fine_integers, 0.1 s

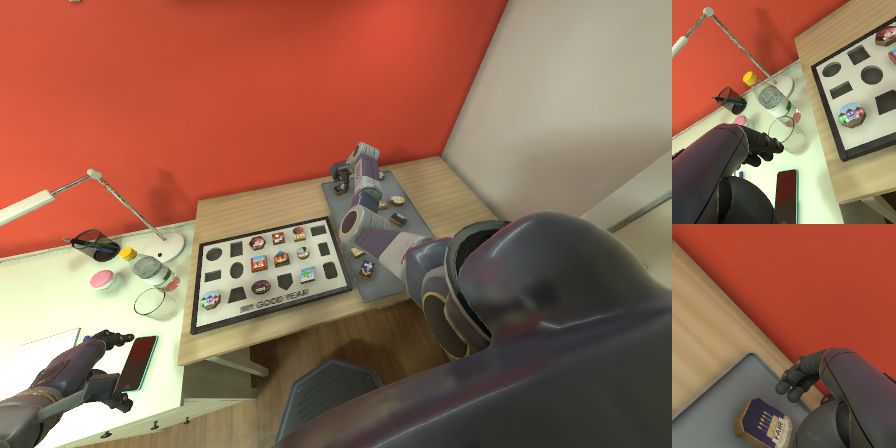R 687 -412 48, 3 0 -100, 100 -3 3, 53, tips 15 13 124, 23 81 125, 6 81 125, -10 40 66, -21 39 60. L 330 272 186, 0 0 -100, -100 0 0, 96, tips 15 12 123, 21 -106 124, 4 -106 125, -13 -107 122, -28 -104 102. Base. Head -31 52. Camera 98 -38 673, 53 -31 -79, -51 -86 0
68704,-41184,4763,22389,21780,301,5288,1531,1290,12443,2334,8057,12532,597,8099,12518,-975,4044,6580,-2143,3905,5957,32994,27218,18646,22188,-22222,81,9600,1504,1199,12308,2111,-10567,12423,401,-10621,12530,-1255,-10690,12154,-2815,-10437,10222,0,0,0,-5337,9063

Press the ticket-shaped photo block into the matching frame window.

68646,-41086,4683,22394,21783,301,5271,1539,1300,12444,2336,8077,12530,598,8095,12521,-976,4043,6558,-2128,3907,5892,32982,27223,18643,22186,-22224,95,9600,1504,1199,12309,2111,-10567,12423,401,-10621,12530,-1255,-10690,12154,-2815,-10437,10222,-1,-1,1,-5334,9063
